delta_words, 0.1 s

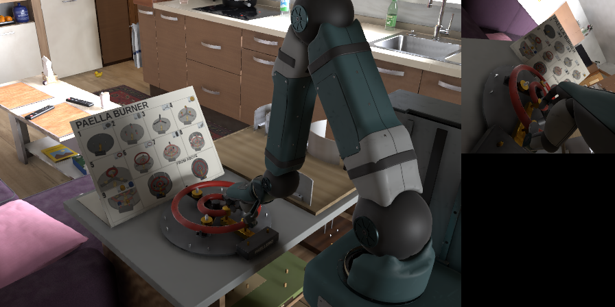R 31 675 947, 4 97 24, -65 -16 74, 18, tips 17 24 106, 17 71 107, 6 44 74. Base. Camera 751, 0 46 89, 100 -1 0

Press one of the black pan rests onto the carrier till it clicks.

R left 1 up 31 away 2 tipnear 7 cw 5 tipleft 2t500500500i500500500m500500500 B500500500
